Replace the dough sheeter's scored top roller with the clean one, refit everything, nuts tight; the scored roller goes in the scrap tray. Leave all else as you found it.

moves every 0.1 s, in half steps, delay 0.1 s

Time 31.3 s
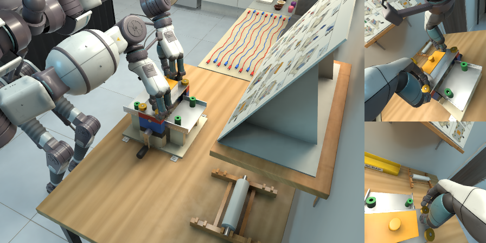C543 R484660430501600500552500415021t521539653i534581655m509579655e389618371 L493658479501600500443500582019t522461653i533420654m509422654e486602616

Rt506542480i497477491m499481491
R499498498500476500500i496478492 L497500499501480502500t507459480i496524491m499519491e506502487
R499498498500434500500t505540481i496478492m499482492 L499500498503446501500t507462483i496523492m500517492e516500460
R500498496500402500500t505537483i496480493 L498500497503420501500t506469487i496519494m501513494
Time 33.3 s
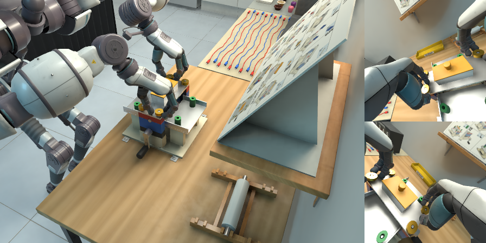C543 R484660430499600501598501479026t522537652i535583654m508583653e370626362 L492658478500600501404500529025t521464652i535417655m508420652e489593599

R503498501497610499500t499500501m501498501 L501500502497588502500t501497501i499505500m501502501e482540580
R503502501497598499500t500501501i499501500m501497501 L503502501497578502500i499505500m500504501
R503500501496556500500m500496500e559478533 L503502501497546502500i499501500m500501500
R502498499496504500500t500502500m500495500e505474504 L500502500497502502500t501488497i499507498m500504498
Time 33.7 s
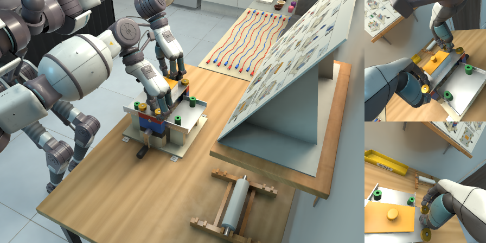C543 R484660430500600502560501420025t521537653i534583654m509582654e387622369 L492658479501600501436500577022t521463653i534420655m509421655e486601614

R500500496497450499500t501504499i500498500m500497499e451488475 L497502499500456500500t503474490i498514495m499511494e505480476
R497500495500412500500t502520494i499490498m499491496 L497500499502426499500t504464485i497520493m499516493
R498500497499396498500t504535486i498482495m499483492e405522456 L499500498502416499500t505465484i497520492m499516492e515460426
R500498496499394498500t505541480i497479493m499479490 L501500497502416499500t505464484i496521493m499516493
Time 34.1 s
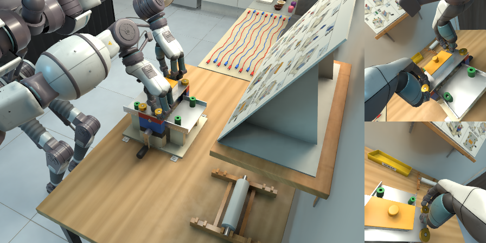C543 R484660430499600500571500430020t522540652i534582654m509579654e381621366 L492658479500600500427500568015t521458652i534421654m508423653e487599611

R501498497501400497500 L502498499502412499500t506466485i496519493m499515493e514456401
R502498499503408498500t505541480i496478492m499479490 L503498498503406498500t505468486i496518494m500514494
R502498499503412498500t502524491i498488496m500488495e465518488 L504498500503402498500t503482494i498510497m500507497e509458384
R503498501502412499500t500502500i500499500m500499500 L504498500503400498500t500498500i500501500m500501500
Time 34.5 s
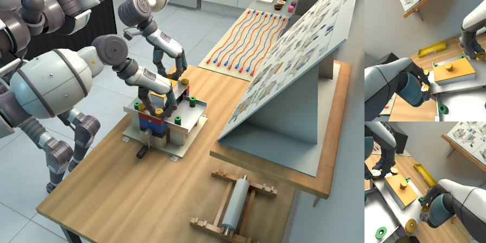C543 R484660429500600499600500502014t523544652i534580654m508577653e367626361 L492658478499600499400500506014t521458652i534422654m508424653e490592593

R501498502500422500500t500499500i501500500m500501500 L503498501503406498500t500499500i501499500m500499500e500468396
R501498502502454499500i500501500 L503498501504444500500t500499499m500498500
R499498503502494499500t501500499m500500499 L502498503504490500500t500499499i500499500e494480485
R499498505500538500500i500501500m500501500 L501498506502546499500i500499500m500498500
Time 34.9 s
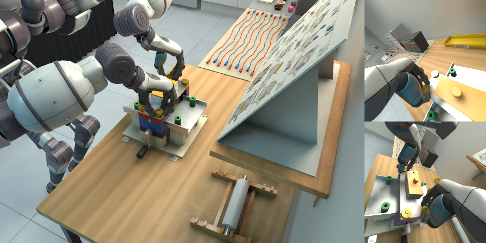C543 R484660429500600500587500550019t522540653i534581654m508579654e365628360 L492658478500600499414499450019t520462653i535421654m508423653e491586575

R499498505498570501500t500500499i500502500m500502500 L500498504500584500500t501500499i500497500m500497500e494506585
R500498504500588500500e512484505 L500498504499600503500m500499500
R502498503500592500500t501500500i500501500 L500500504499602503500t500499499i500499500
R501500502500596500500i500499500m501499499 L501500502498598501500e489542617
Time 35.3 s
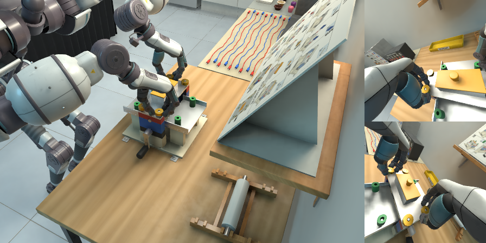C543 R484659430500600500599500513022t522540652i534583654m508582654e365626360 L492658478500600501400500493023t521463652i535418654m508420653e490587587

R503500501497600499500i500498500 L501502502497592502500
R501500502497606499500t499497501m501501500 L501500502497586502500t500502501i499500500m501499501e484542595
R501500502497608499500t499500501i499496500m500502501e598474545 L501502502497588502500t500505502m501502502
R503500501497600499500t500509498i499495499m500496499 L501502502497582502500t501495500i499504499m501501500
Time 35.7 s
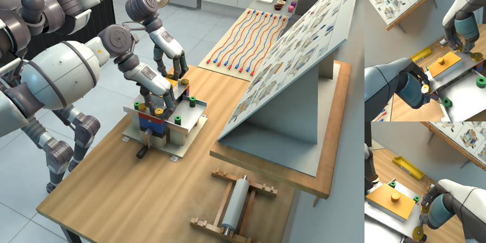C543 R484660430500600501585501447022t523539652i534582654m509581653e377623365 L492658479500600501416499554022t521463652i534418654m508421653e487595607

R502498499496560500500t502527490i498486496m499486495e562476535 L501500502497550502500t503475492i498513496m500510495
R501500497497512502500t505541480i497479492m499479491e511478507 L500500500497508502500t505459483i497521493m499518491
R497498495498454501500t506540480i497480492m499479491 L496500498498462501500t505461481i497523492m499518491e511512480
R497498495497414499500t506540480i496479492m499479491 L497498495500430500500t505463483m499517492
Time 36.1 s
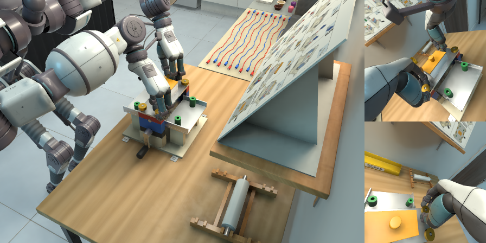C543 R484660430500600500556500417016t522543651i534578654m509580653e389619370 L493658479500600500439500580016t521458651i534420654m509423653e486600615

R499498494499396498500e405518456 L498498497502416499500t506463483i497523492m499518492
R499498494499396498500 L498498497503414498500t507461481i496524492m498519492
R500498496502400499500t506538482i497480493m499481492 L500498496503412498500t508462482i496522492m498518492
R500498496502406499500t506536483i497481493m499482492e442524480 L500498496502408496500t507466485i496520493m499515494e515460390
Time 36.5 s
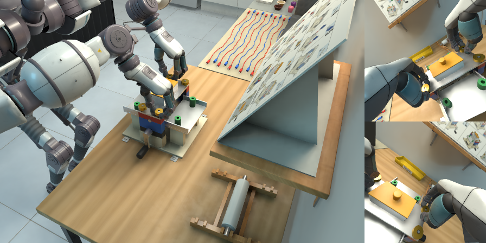C543 R484660430499600499595500467015t521544651i534578654m509579653e373621363 L492658479499600499408499538014t519458651i535421654m509424653e489598604

R502498496502412499500t503522492i498488497m500489496 L502498496503404498500t505479492i497512496m501506497e506446388
R501498497502414499500t501504499i499498499m501498499 L502498496503400498500t501496499i499502499m501499500e503452385
R502498499502420499500t500499500i499500500m501500500 L505496497503404498500t501500500i500499500m500497501e497458391
R503498501502450499500i499501500m501500500 L505498497503438498500t501500500
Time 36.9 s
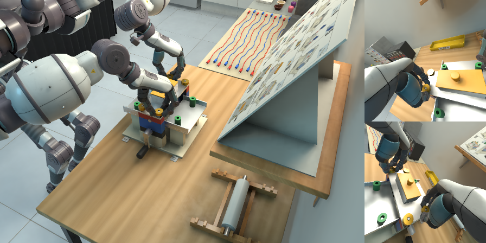C543 R484660429500600499595500530016t521543652i534579654m508580654e365626360 L492658478499600498404499474014t518459652i535421654m508427652e491589583

R501498502502488499500t500500499m500500499 L503498498503484498500i500498500m500498500e496482477
R499498503500534500500i500501500m500501500 L501498502503540501500t502499499m500498500
R499498503500568500500t500500499i500502500m500502500e497490499 L502498503501580502500t503501499i500497500m500496500e493502580
R499498503500584500500m500502500 L502498503498598501500i500498500m500496500
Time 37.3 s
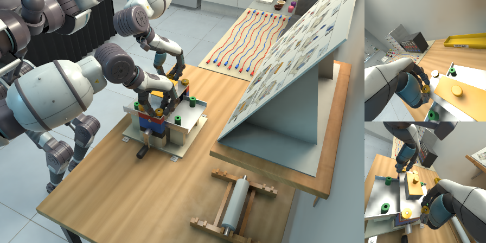C543 R484660429500600500591500542020t521540652i534581654m508581654e365627360 L492658478500600500409500458019t517462652i535420654m508424652e490586577

R499500503500588500500i500502499 L501500502498600501500i500500501e491530612
R501500502500592500500t501500500i500501499m500500499 L501502502498596501500i500501500m500501500
R503500501500598500500t501494502i500501500m501501501 L501502502498592501500e486542603
R503502501498604501500t501500501i499500501m500499500 L501500502497588502500t502505502i498502500m501498502
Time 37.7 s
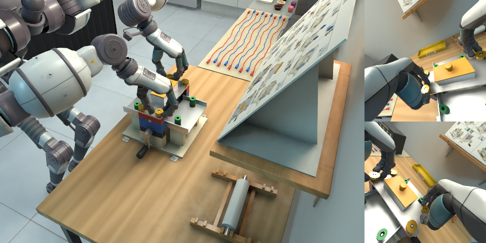C543 R484659430500600501600500492023t521540651i534583654m509583654e368624361 L492657478500600501401500516023t519463651i535418655m508420652e489591597

R504500502496608500500t502518495i499492498m500491497 L501500502497588502500i498504500m501496502e482542589
R502500503496604500500t500498501i500501501m500500501 L501502502497586502500
R503500501496572500500e574484540 L503500501497560502500t501494499i499503499m500502499
R502500499t502513497i499494499m500495499 L503500501t503475493i498511497m500512496
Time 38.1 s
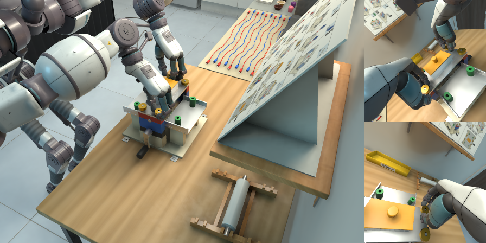C543 R484660430500600501570501428019t521541651i533582654m509580653e386620369 L492658479501600501428500570027t521467653i534420655m508418654e486599613

R500500496498508501500t504534487i498482495m499484493 L500500500498506501500t505460484i497519493m499520492
Rt506544479i497477492m499478490 Lt505460481i497522491m499519491
Rt505542479 Lt504465485i497521492m499516493
R501498497498480501500t505543479i497479492m499480491 L499498498500484500500t503472489i498518494m500513495
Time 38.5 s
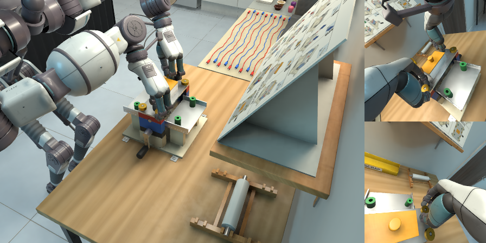C543 R484660430500600500552500414017t523542652i533579654m509579653e390619371 L493658479500600500443500582015t522458651i533422654m508424652e486601616

R499498498498442501500 L499498498500452500500t502474490i497517494m500511496
R498498497500408500500t505541480i497480493e411510455 L499500498502424499500t502475491i497516495m500510496
R497498495501396497500t505537483i497483494m499482492 L499500498502414499500t503474490
R500498496501394497500t505535485m499483493e406508462 L499498498502414499500t504472489i497517494m500512495
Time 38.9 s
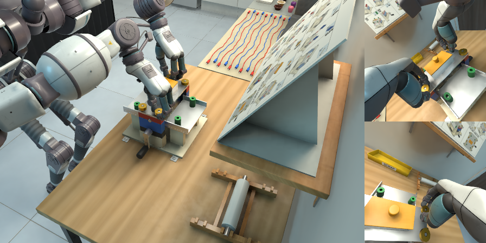C543 R484660430499600499578500437016t521543652i534579654m509579653e381621367 L492658479499600499422500563015t521459651i534422654m508425653e487598611

R500498496502400499500t505533486i497484495m499484493 L502500499502412499500t505470488i497518493
R501498497502406499500t504532487i498485496m499484494 L502498499503408498500t504472489i497517494
R501498497502412499500t502518494i499492498m499491497e465522488 L502498499503404498500t502484495i498510497m500507497e512466385
R502498499502414499500t500501500i500499500m500499500 L503498498503400498500t500498500i499501500m500501500
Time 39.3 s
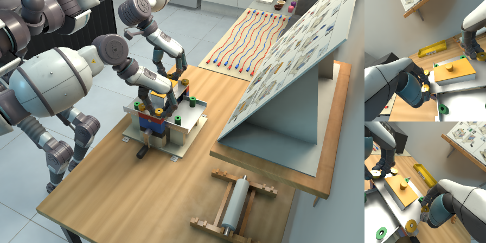C543 R484660429499600499600501494016t521543652i533579654m509579654e367624361 L492658478499600498401500514014t521459651i534423654m508425653e490592593

R500498500502422499500t500499500i499500500m501500500 L503498501503406498500t499500500i500499500m500499500e497462395
R501500502502454499500i499501499m501500499 L503498501504442500500t500499499i500499500e491460436
R499500503502494499500t500500499i500501499m500500499 L501498502504490500500t501499499i500498500m500499500e487464482
R499498503500536500500m500501499 L500498504503544501500t501499499m500498500
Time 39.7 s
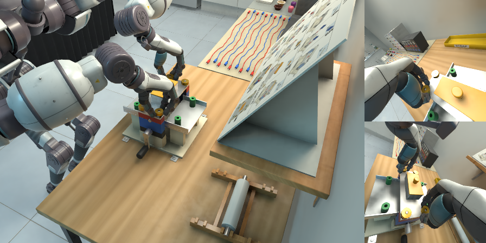C543 R484660429500600500588500548020t521540653i534580654m509581654e365627360 L492658478500600498413499451019t520462652i534422654m508424653e490586575

R499498503501566502500t500499499i500502500m500502499 L500498504500580500500t501500499i500497500m499497500
R500498504500582500500i500502500m500502500 L500498504498596501500i500498500
R500498504500588500500 L500500504498598501500i500499500m500499500
R501498502499592498500m500500501 L501500502498596501500t500499500
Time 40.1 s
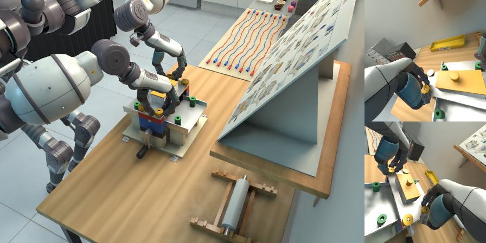C543 R484659430500600501599500515024t521539652i534582654m509583653e365625360 L492657478500600500400500491023t521464651i534419654m507421653e490587587

R503500501500598500500t500496501 L501502502498590501500t500501501e487542605
R503500501498602501500t501497502i500501501 L501500502497586502500t500503502i499500500m501499501
R501500502498606501500t501500501i500498501m500496500e598474545 L501500502497586502500t500500501m501502501
R501502502496604500500t500503501 L501502502497586502500t501498501m501499501
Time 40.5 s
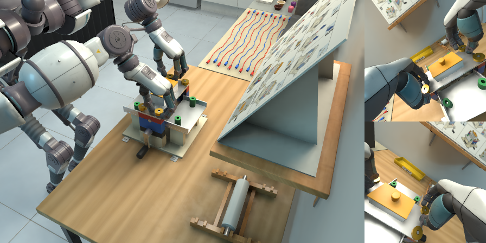C543 R484659430500600502587501450027t521536653i534583654m509583654e376621364 L492657479501600501415500552024t521464652i534418654m508420653e488595606

R503500501496570500500t500504500i500499500m500496500e571476539 L502502499497556502500t501496500m500498500
R501500502497522502500t500499500m500501500e526474517 L502500499497516502500m500498500
R498500497498464501500t501508497i499495499m500495498 L496500498498470501500t501493498i500505499m500505499e508508486
R495498496498418501500t503525491i498487496m499488495 L496498498500434500500t503476491i499513496m499514495
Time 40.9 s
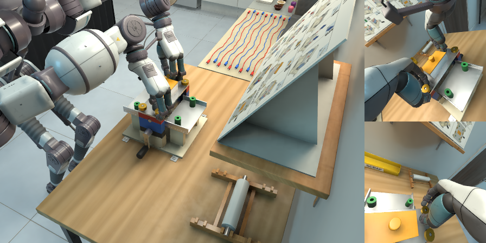C543 R484660430500600500554500416023t521538653i534582654m509581654e388617371 L493658479500600500440500580023t521462653i533418654m509419654e486601615

R497500495499396498500t504538484i497480494m499481492e404522454 L496500498500416500500t505461483i497521493m499521491
R497498495499394498500t505542480i497477492m498479490 L498498497502414499500t506459480i497523492m499520490
R498498497501400497500e419522468 L498498497502412499500t507459480m499519491
R501498497502406499500t504542479i497476491m499479490 L500498496503408498500t507459480i496523492m499520491
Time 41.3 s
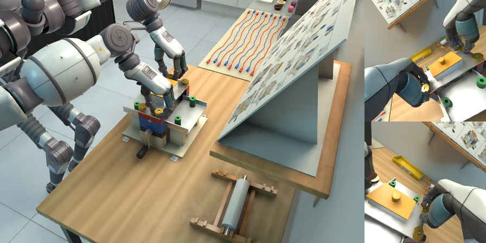C543 R484660430499600499593500464016t523542652i533580654m508578653e373620363 L492658479499600499409500541015t520458651i534421654m509424653e489599605

R502498496502410499500t501529488i498484495m501486494 L501496495502406496500t506471488i496516495m499512495e509450388
R502498496502412499500t499508498i499496499m501496499 L503496494503402498500t503492498i498505499m500499500e504454384
R502498499502416499500t498499500i499501500m501501500 L503496494503402498500t502501500i500499500m500495501e494444386
R503498501503442501500t498498500i499502500m501501500 L505498497503430498500t502501500m501495501e488448419
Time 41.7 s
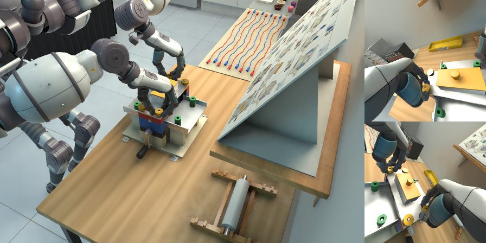C543 R484660429500600499596500527015t525543652i534579654m507578654e364624360 L492658479499600499403499477013t518458651i534421654m508428652e491591584

R501500502503478501500 L503498498503472498500t503500500i500499500m501496501
R499498503502522499500t499500500i500502500m500501500 L503498501502524499500t503499500i500498500
R499498503500558500500t499499500i500502500m500502500 L503498501501566502500t504500500m500497500
R499498503500580500500e505506501 L501498502498592501500i500499500
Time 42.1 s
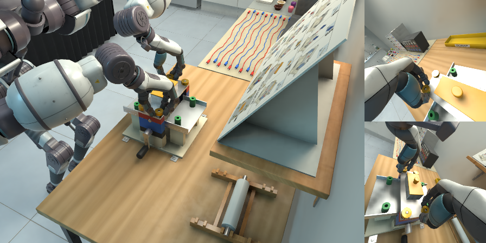C543 R484659429500600500589500545020t524540652i534582654m508580654e365626360 L492658478500600500411500455020t517462652i534419654m509423653e490584576

R500498504500590500500t500500499m500501499e528514509 L502498503498602501500t503499499i500501500
R501502502500596500500 L502500503498602501500
R503500501500602500500i500499500 L501502502498596501500t501498499
R503500501497606499500t498496502m501502501 L501502502497588502500t501504501i499500500m500498501
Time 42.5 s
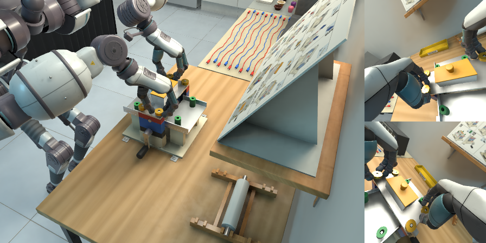C543 R484659430500600501599501488023t523540652i534583654m507582653e369626361 L492657478500600501402500520022t522462652i534419654m509420653e489590596

R504500502497608499500t498499502i500501500e596474541 L501500502497588502500t500505502i499503501m500502502e483546591
R502502503497608499500i500501500m501502501 L501502502498588504500i499499500
R501500502496578500500t500510497i499494499m501495499e576480539 L501500502497562502500m500504501
R500500500497532502500t500501500i500500501m501500500e532474519 Lt501487497i499507498m500504498
